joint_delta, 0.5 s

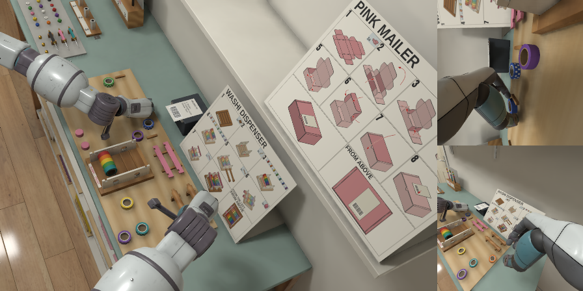R joints 110 68 -86 95 104 -53 5, 755 -346 294, -12 29 -95, 92 40 0, 26, tips 21 35 153, 30 81 155, 6 81 155. L joints 84 37 -84 85 5 -72 32, 874 271 27, 26 73 -64, -94 33 -1, 29, tips 21 -24 153, 22 -92 155, 9 -54 93. Torso joints 476. Base. Camera 403 -839 1388, 39 48 -79, 88 -45 16

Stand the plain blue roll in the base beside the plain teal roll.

R500500500500500500500501t500500500i500500500m500500500 L499500500499499502501492t500495500i501507500m500500500 B500500500
